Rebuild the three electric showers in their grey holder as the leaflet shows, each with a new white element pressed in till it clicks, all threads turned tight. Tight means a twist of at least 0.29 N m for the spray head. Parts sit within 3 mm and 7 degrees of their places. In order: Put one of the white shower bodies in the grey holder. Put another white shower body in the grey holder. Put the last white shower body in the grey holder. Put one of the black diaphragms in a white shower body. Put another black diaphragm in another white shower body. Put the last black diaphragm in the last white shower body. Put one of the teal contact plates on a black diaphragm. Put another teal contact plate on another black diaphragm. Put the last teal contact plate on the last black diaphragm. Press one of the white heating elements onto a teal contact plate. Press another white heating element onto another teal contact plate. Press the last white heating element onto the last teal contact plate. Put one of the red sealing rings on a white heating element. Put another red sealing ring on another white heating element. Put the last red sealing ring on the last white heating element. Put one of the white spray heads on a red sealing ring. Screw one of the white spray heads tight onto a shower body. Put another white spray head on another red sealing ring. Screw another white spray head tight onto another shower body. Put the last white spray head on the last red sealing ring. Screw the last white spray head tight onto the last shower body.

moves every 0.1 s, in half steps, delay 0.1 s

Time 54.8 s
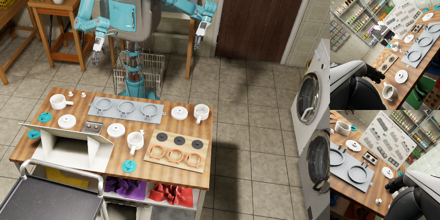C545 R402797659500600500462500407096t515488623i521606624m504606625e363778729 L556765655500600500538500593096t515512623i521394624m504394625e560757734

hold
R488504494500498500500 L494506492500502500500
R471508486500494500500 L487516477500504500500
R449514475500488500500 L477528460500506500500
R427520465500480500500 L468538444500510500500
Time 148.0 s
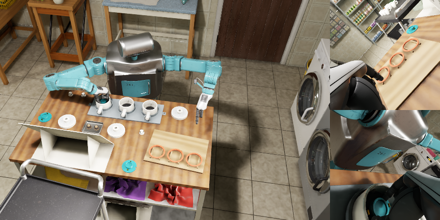C545 R408839604500600500585500552021t515522624i515571625m507545562e331814620 L553814551500600500535500594071t515512623i515395624m507456574e580795636

R500498500
R500484500i500504500
R500466500t501494500i500506500e502482496
R496450498500502500500t500491501i499510500m500499504e501476497
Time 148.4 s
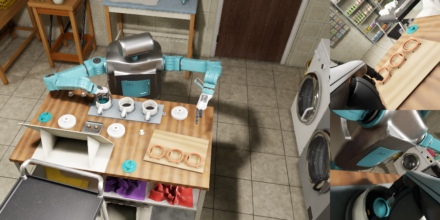C545 R408836604500600500585500552025t516519623i515574625m507545562e331813619 L553814551500600500535500594071t515512623i515395624m507456574e580795636

R485444496500506500500t500494501i500506500m500498507e500482500
R460452489500510500500t499497501m500499509e488488521
R433464481500514500500m500499507
R411478477500518500500m500500505
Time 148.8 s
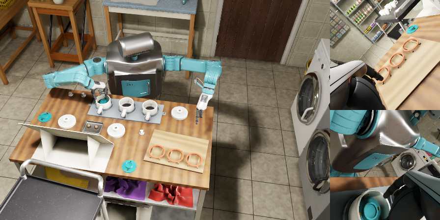C545 R402826603500600500588500547034t515513624i515580625m507543570e329809624 L553814551500600500535500594071t515512623i515395624m507456574e580795636

R400492472500522500500
R396500470501524502500
R396500470501524502500
R396500470498526501500m500500501
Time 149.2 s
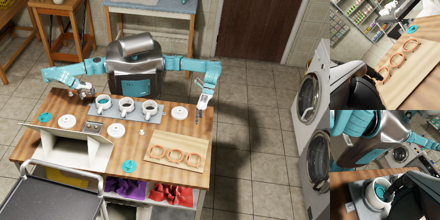C545 R381824597501600501595499532034t515513624i515580625m507543573e323810637 L553814551500600500535500594071t515512623i515395624m507456574e580795636

R396500470498528501500
R397502471499528503500
R396502470499528503500
R396502470499528503500
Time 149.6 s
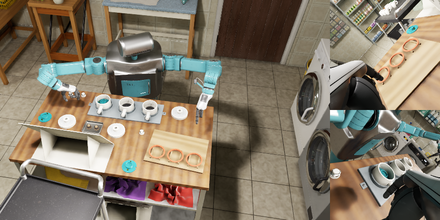C545 R359824590501600500599499513034t515513624i515580625m507543574e321809644 L553814551500600500535500594071t515512623i515395624m507456574e580795636

R396502470501526502500
R398502469501526502500
R398504469499526503500
R405518471499524503500
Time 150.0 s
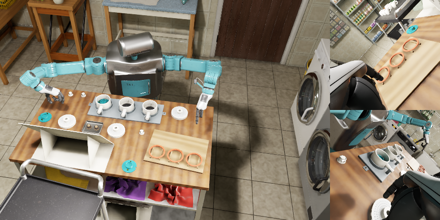C545 R337824584501600501600499493034t515513624i515580625m507543574e322809642 L553814551500600500535500594071t515512623i515395624m507456574e580795636

R417536475499522503500
R439560479499518503500
R461572486499514503500
R480564492499512503500
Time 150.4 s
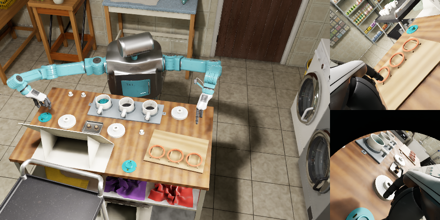C545 R322833579501600500598499479034t515513624i515580625m507543574e322811641 L553814551500600500535500594071t515512623i515395624m507456574e580795636

R492546498499508503500
R499524498
R500508500
hold
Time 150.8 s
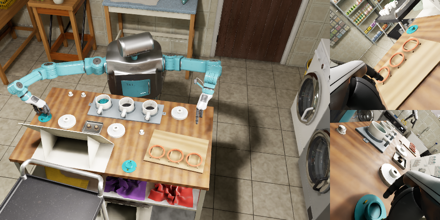C545 R320841579500600501597500474034t515513624i515580625m507543574e321811644 L553814551500600500535500594071t515512623i515395624m507456574e580795636

R500500500
R500502500
R500514500
R500524500
R500526500
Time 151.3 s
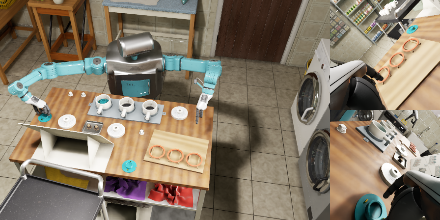C545 R320843579500600500597500474034t515513624i515580625m507543574e321811644 L553814551500600500535500594071t515512623i515395624m507456574e580795636

R500520500
hold
hold
R500500500
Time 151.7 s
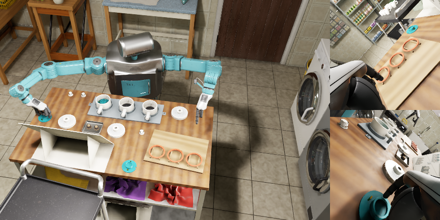C545 R320847579500600500597500474034t515513624i515580625m507543574e321811645 L553814551500600500535500594071t515512623i515395624m507456574e580795636

Rt500506500i500494501
Rt500511500i500489501
Rt500512500i500488500
Rt500502500i500497500
Rt501508498i501492498m500500498
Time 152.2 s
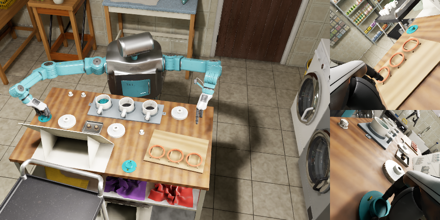C545 R320847579500600500597500474022t515521625i515572626m507543574e321811645 L553814551500600500535500594071t515512623i515395624m507456574e580795636

Rt501516496i502484496m500500497
Rt502521495i503479494
Rm500500497
R500494500500502500500t502521495i503479494m500500497
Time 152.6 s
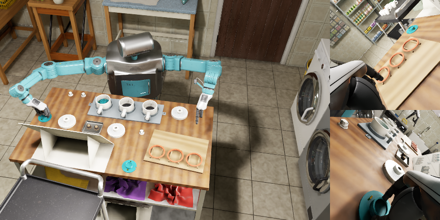C545 R320847579500600500597500474019t515522624i516571625m507543572e321811645 L553814551500600500535500594071t515512623i515395624m507456574e580795636

R501482502500504500500m500500497
R504474509500510500500m500500497
R508472519500518500500m500500497
R512472528500526500500
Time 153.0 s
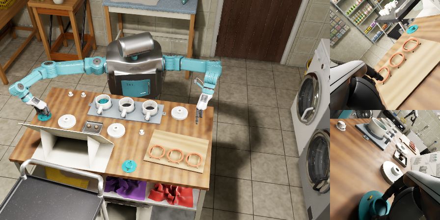C545 R320844580500600500596500471019t515523624i516571625m507543568e321810647 L553814551500600500535500594071t515512623i515395624m507456574e580795636

R516474533499532498500m500500497
R517476535499536498500
R517478535500536500500
R516480533500536500500m500501498
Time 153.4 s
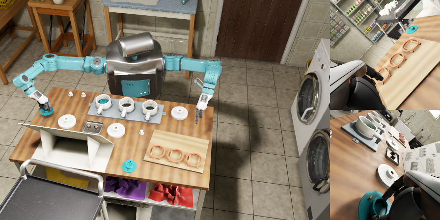C545 R324838587500600500585500447019t515523624i516571625m507543565e320804665 L553814551500600500535500594071t515512623i515395624m507456574e580795636

R514482531499536498500
R514482531499536498500
R514482531499536498500
R513482530500536500500
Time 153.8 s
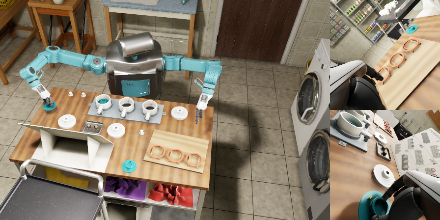C545 R327834593500600500570500429020t515523624i516571625m507544563e322800675 L553814551500600500535500594071t515512623i515395624m507456574e580795636

R513484530500536500500e520488554
R513484530500536500500
R513484530499536498500
R514484531499536498500
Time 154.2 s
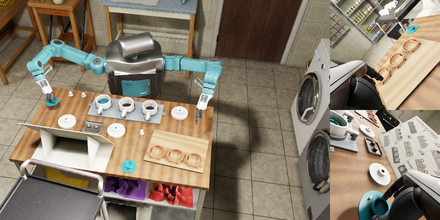C545 R330830600499600500546500411020t515523624i516571625m507544563e328796690 L553814551500600500535500594071t515512623i515395624m507456574e580795636

R516484533500536500500
R514484534502534499500
R515482536502534499500e530496547
R516484537500534500500e526512545
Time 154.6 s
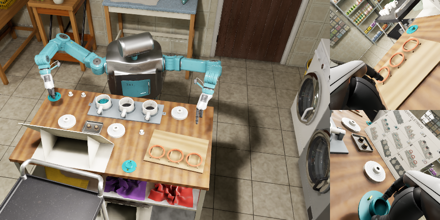C545 R333827607500600500521500402020t515523624i516571625m507544563e335793701 L553814551500600500535500594071t515512623i515395624m507456574e580795636

R519486538500532500500e526518541
R516490533500526500500e521518534
R513498525500520500500e515516526
R507502517501512497500e509512516
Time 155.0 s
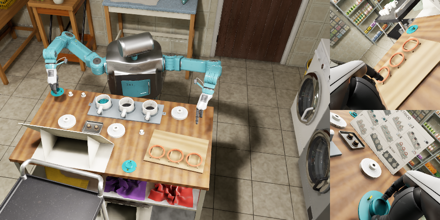C545 R336824615500600500500500400020t515523624i516571625m507544563e340796708 L553814551500600500535500594071t515512623i515395624m507456574e580795636

hold
hold
R500500500501500502500
hold
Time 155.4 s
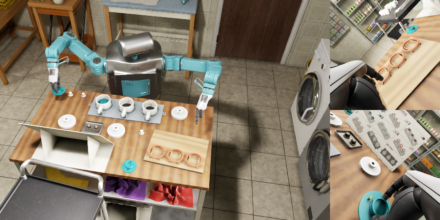C545 R337825616501600500496500400020t515523624i516571625m507544563e340797709 L553814551500600500535500594071t515512623i515395624m507456574e580795636

hold
B501502500
B502508500
R502500499t503521494i501480494m500501500 B504517500
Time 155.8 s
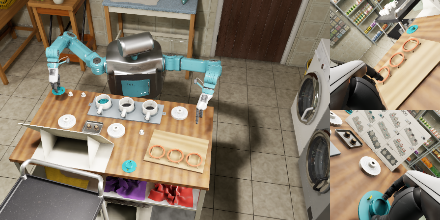C545 R337825616500600500496500400020t515523624i516571625m507544563e342797709 L554814551500600500535500594071t515512623i515395624m507456574e582795636

B506526500
B509534500
B511541500
B513548499
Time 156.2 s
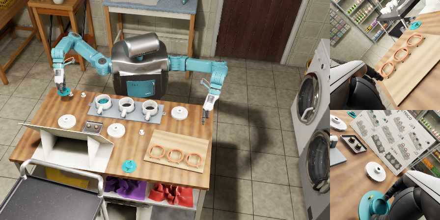C545 R350825614500600500496500400020t517523624i514571625m507545563e356797706 L567814549500600500535500594071t515512623i515395624m507456574e596795633

B514554499
B515558500
Rt500520495 B515562500
B516564499
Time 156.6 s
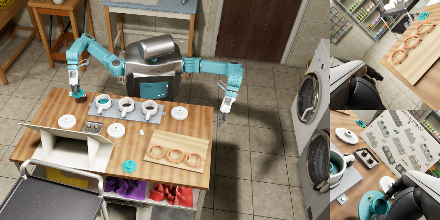C545 R375825610500600500496500400020t517523624i514571625m507545563e383797702 L592814545500600500535500594071t515512623i515395624m507456574e622795629

B517566499
B517566500
B517564500
Rt499521495 B516562500
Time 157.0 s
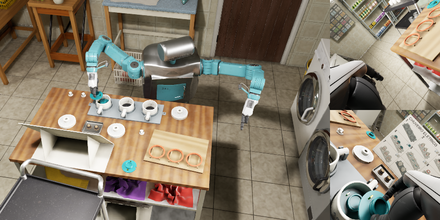C545 R402825606500600500496500400020t517523624i514570625m507545563e405797699 L618814540500600500535500594071t515512623i515395624m507456574e645795625

B515558499
B514554499
B512548500
B511542500
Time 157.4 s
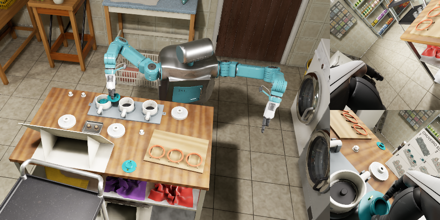C545 R428825602500600500495500400020t515523624i514570625m507545563e432797695 L644814536500600500535500594071t515512623i515395624m507456574e671795620

B509535500
B507527500
B504518500
B502509500
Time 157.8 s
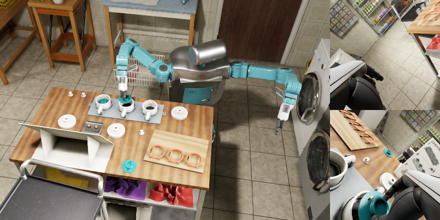C545 R446825599500600500495500400020t515523624i514570625m507545563e450797692 L662814533500600500535500594071t515512623i515395624m507456574e690795618

hold
hold
hold
hold
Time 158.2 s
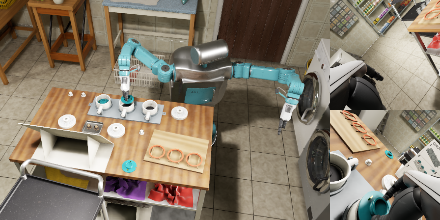C545 R447825599500600500495500400020t515523624i514570625m507545563e450797692 L663814533500600500535500594071t515512623i515395624m507456574e690795617

hold
R494504499t500521494e496508498
R489508498e491518494
R491512497e489522495
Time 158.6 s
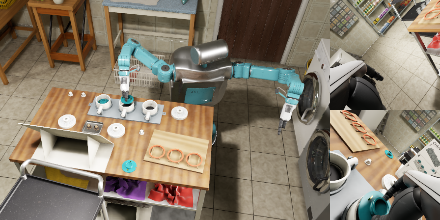C545 R446826599500600500495500400020t514523624i514571625m507545563e450798691 L663814533500600500535500594071t515512623i515395624m507456574e690795617

R493512497e491518494
R497508499e496512498
hold
hold
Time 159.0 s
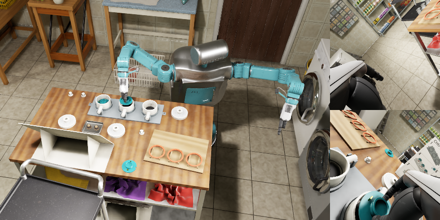C545 R445828598500600500495500400020t514523624i514571625m507545563e449801691 L663814533500600500535500594071t515512623i515395624m507456574e690795617

hold
hold
hold
R499502498499496491500e490522492
R497504499499492484500e480540482
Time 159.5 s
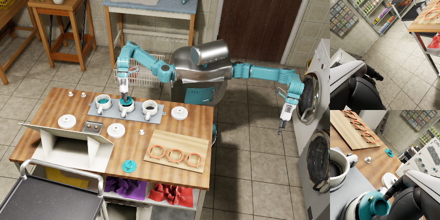C545 R445828598502600500496500400020t514523624i514571625m507545563e448803690 L663814533500600500535500594071t515512623i515395624m507456574e690795617

R494506499500492478500
R496508501501496480500
R497512499499498488500
R497514499
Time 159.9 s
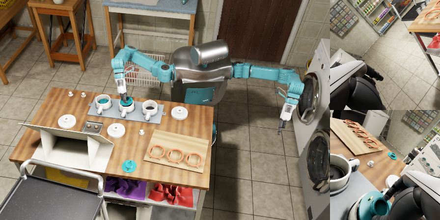C545 R445829598515599500500500400020t514523624i514571625m507545563e446808688 L663814533500600500535500594071t515512623i515395624m507456574e690795617

R497514499
R498512501
R500512500501500504500
R502512499501500512500
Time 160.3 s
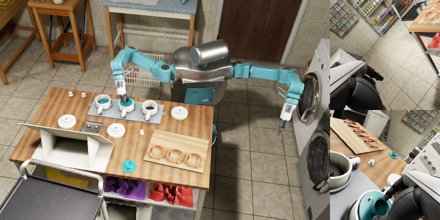C545 R444832598515599500500500400020t514523624i514571625m507545563e446809689 L663814533500600500535500594071t515512623i515395624m507456574e690795617

R506510498499500520500
R507508500500500524500
R506508501500500517500
R503510501
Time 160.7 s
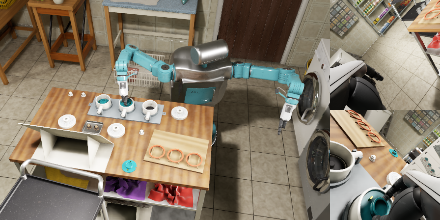C545 R445834598500600500500500400020t514523624i514571625m507545563e448807691 L663814533500600500535500594071t515512623i515395624m507456574e690795617

R500508500500502500500
R500506500
R500508500500502500500
R500510500
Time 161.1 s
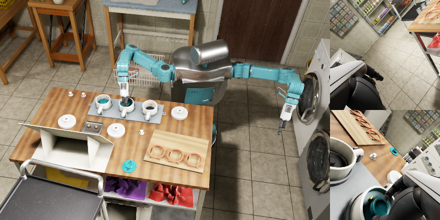C545 R445836598500600500499500400020t514523624i514571625m507545563e448807691 L663814533500600500535500594071t515512623i515395624m507456574e690795617

R500512500
R500514500
hold
R500502500
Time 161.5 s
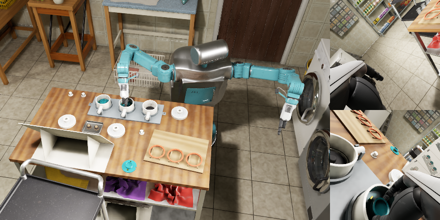C545 R445839598500600500499500400020t514523624i514571625m507545563e448808692 L663814533500600500535500594071t515512623i515395624m507456574e690795617

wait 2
Rt500511498i502490498
Rt500501500i500499500
Rt500499500i500501500
Rt500498500i500502500
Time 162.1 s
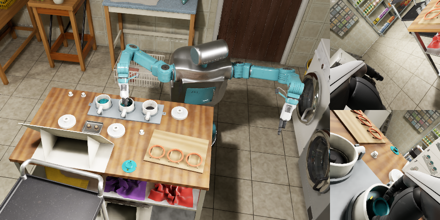C545 R445839598500600500499500400021t514522624i514571625m507545563e449808692 L663814533500600500535500594071t515512623i515395624m507456574e690795617

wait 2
Rt500498500i500502500
hold
Rt500497500i500503500
hold
Rt500496499i500503499
Ri500504499
hold
R500502500i499505500
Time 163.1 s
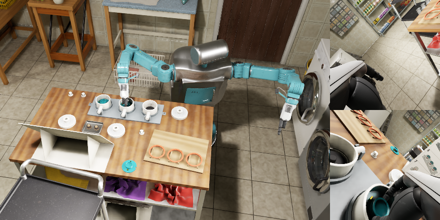C545 R445838598500600500499500400022t514521624i515571624m507545563e448808691 L663814533500600500535500594071t515512623i515395624m507456574e690795617

R500494500t500496500
R500478500t500496500i499505500e495500493
R501458497t501489500i500512500m500499503e487506485
R501446494500504500500t501492501i501509501m500499506e477510474
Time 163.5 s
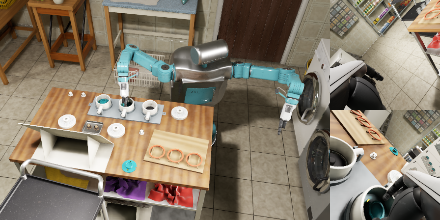C545 R445834598500600500499500400029t514517624i514577624m507545564e447808690 L663814533500600500535500594071t515512623i515395624m507456574e690795617

R501444477500508500500t501496501i501504501m500498507e470494460
R506448452500510500500i501499501m500499507e464472445
R508462427500514500500t500502500m499500505e459460426
R509480408500518500500m499500504e457462413
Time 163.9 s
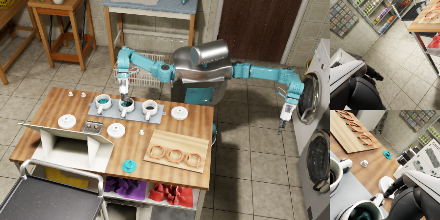C545 R446823589500600500491500400035t515512624i515581626m507543572e440804678 L663814533500600500535500594071t515512623i515395624m507456574e690795617

R510494398500520500500t500501500e458472398
R512500394500522500500m500500501e462484390
R512500394498524501500e468502381
R510500396498526501500
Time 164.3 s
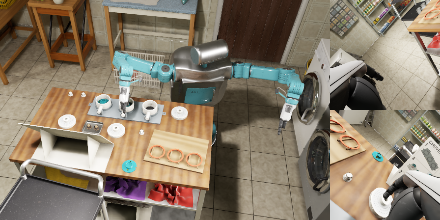C545 R448822567500600501476501403034t515513624i515581626m506543574e432800655 L663814533500600500535500594071t515512623i515395624m507456574e690795617

R510502396498526501500
R511502393498526501500
R509500394498526501500
R510500396498526501500e540558351
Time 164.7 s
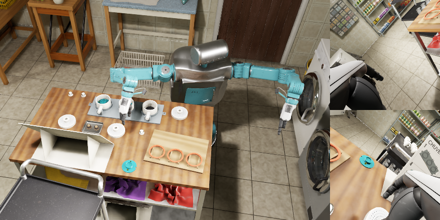C545 R450822545501600500458501409034t515513624i515581626m506543574e432812622 L663814533500600500535500594071t515512623i515395624m507456574e690795617

R512500394499528503500e551532370
R512500394499526503500e560514383
R512500394499526503500
R510500396498526504500
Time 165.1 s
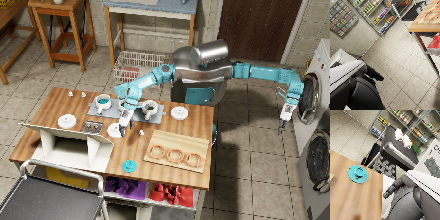C545 R453822522502600501441502419033t515513624i515581626m506543574e445816597 L663814533500600500535500594071t515512623i515395624m507456574e690795617

R510500396498524504500
R509500394498524504500
R509514401498522504500
R508534414498520504500
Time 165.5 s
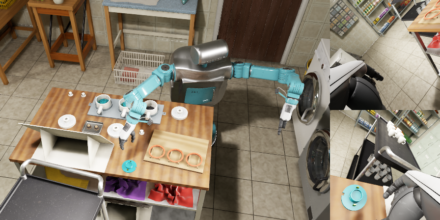C545 R456824501501600501428501431033t515513624i515581626m506543574e462812580 L663814533500600500535500594071t515512623i515395624m507456574e690795617

R503554434498518504500
R501568456497514502500
R498568477498512501500
R498554490498508501500
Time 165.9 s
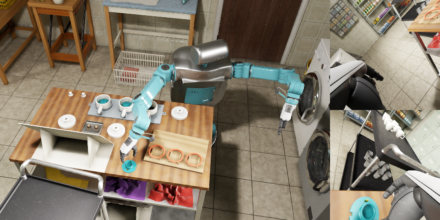C545 R457837491501600501420501440033t515513624i515581626m506543574e472813574 L663814533500600500535500594071t515512623i515395624m507456574e690795617

R498534497498504501500
R497514499
hold
hold
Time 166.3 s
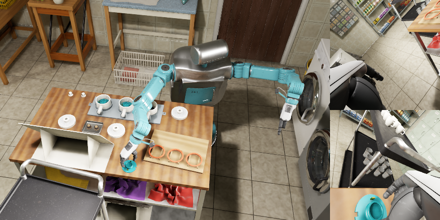C545 R456841490500600500419500441033t515513624i515581626m506543574e471816574 L663814533500600500535500594071t515512623i515395624m507456574e690795617

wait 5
R499512498
R499524498
R497528499
R500520500
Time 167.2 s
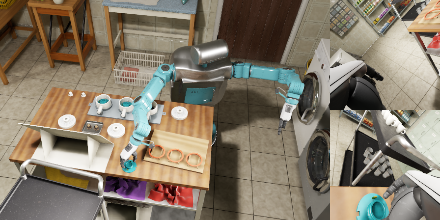C545 R456845490500600500419500441033t515513624i515581626m506543574e471818575 L663814533500600500535500594071t515512623i515395624m507456574e690795617

R500510500
hold
hold
Rt500502500i500497500
Rt500508500i500492500
